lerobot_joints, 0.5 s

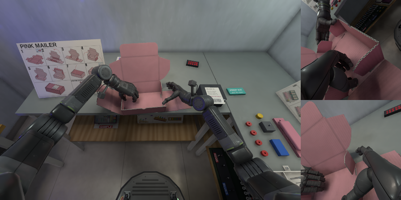R joints 22 24 -25 91 55 -39 55, 550 -75 841, 13 90 -41, 96 -21 -17, 96, tips 15 -36 107, 21 130 106, 4 131 108, -13 131 104, -31 125 83. L joints 51 24 -45 69 76 -77 -73, 538 122 800, 15 4 -99, 9 99 5, 33, tips 15 -25 124, 20 -75 125, 4 -72 125, -12 -73 122, -27 -75 109. Torso joints 294. Base. Head 0 50. Camera 86 -1 1378, 61 0 -79, 0 -100 0
{"right_j1.pos": 22.2, "right_j2.pos": 23.6, "right_j3.pos": -25.4, "right_j4.pos": 90.9, "right_j5.pos": 55.0, "right_j6.pos": -38.6, "right_j7.pos": 54.7, "right_grip.pos": 100, "right_thumb_x.pos": 15.4, "right_thumb_y.pos": -36.3, "right_thumb_z.pos": 106.5, "right_index_x.pos": 21.4, "right_index_y.pos": 130.2, "right_index_z.pos": 106.5, "right_middle_x.pos": 3.8, "right_middle_y.pos": 130.6, "right_middle_z.pos": 107.8, "right_ring_x.pos": -13.0, "right_ring_y.pos": 131.2, "right_ring_z.pos": 104.1, "right_little_x.pos": -30.7, "right_little_y.pos": 125.0, "right_little_z.pos": 83.4, "left_j1.pos": 51.0, "left_j2.pos": 24.2, "left_j3.pos": -45.2, "left_j4.pos": 69.1, "left_j5.pos": 76.0, "left_j6.pos": -76.6, "left_j7.pos": -72.8, "left_grip.pos": 35, "left_thumb_x.pos": 15.3, "left_thumb_y.pos": -24.9, "left_thumb_z.pos": 124.1, "left_index_x.pos": 20.4, "left_index_y.pos": -75.0, "left_index_z.pos": 124.8, "left_middle_x.pos": 4.3, "left_middle_y.pos": -71.5, "left_middle_z.pos": 124.9, "left_ring_x.pos": -12.3, "left_ring_y.pos": -72.7, "left_ring_z.pos": 121.8, "left_little_x.pos": -27.5, "left_little_y.pos": -75.1, "left_little_z.pos": 109.0, "t1.pos": 293.9, "forward.pos": 0.0, "left.pos": 0.0, "turn_left.pos": 0.0, "pan.pos": -0.1, "tilt.pos": 49.9}

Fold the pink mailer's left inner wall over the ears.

{"right_j1.pos": 26.9, "right_j2.pos": 22.4, "right_j3.pos": -28.6, "right_j4.pos": 81.9, "right_j5.pos": 67.5, "right_j6.pos": -36.1, "right_j7.pos": 41.3, "right_grip.pos": 100, "right_thumb_x.pos": 8.2, "right_thumb_y.pos": -34.5, "right_thumb_z.pos": 106.1, "right_index_x.pos": 20.9, "right_index_y.pos": 129.6, "right_index_z.pos": 105.9, "right_middle_x.pos": 3.8, "right_middle_y.pos": 130.7, "right_middle_z.pos": 107.6, "right_ring_x.pos": -13.0, "right_ring_y.pos": 131.4, "right_ring_z.pos": 104.0, "right_little_x.pos": -30.6, "right_little_y.pos": 125.2, "right_little_z.pos": 83.4, "left_j1.pos": 50.8, "left_j2.pos": 24.2, "left_j3.pos": -45.8, "left_j4.pos": 68.7, "left_j5.pos": 75.3, "left_j6.pos": -76.6, "left_j7.pos": -72.9, "left_grip.pos": 29, "left_thumb_x.pos": 15.3, "left_thumb_y.pos": -29.0, "left_thumb_z.pos": 123.1, "left_index_x.pos": 20.5, "left_index_y.pos": -70.9, "left_index_z.pos": 124.5, "left_middle_x.pos": 4.4, "left_middle_y.pos": -70.5, "left_middle_z.pos": 124.9, "left_ring_x.pos": -12.3, "left_ring_y.pos": -72.7, "left_ring_z.pos": 121.3, "left_little_x.pos": -27.2, "left_little_y.pos": -75.8, "left_little_z.pos": 109.1, "t1.pos": 293.3, "forward.pos": 0.0, "left.pos": 0.0, "turn_left.pos": 0.0, "pan.pos": -0.3, "tilt.pos": 49.9}
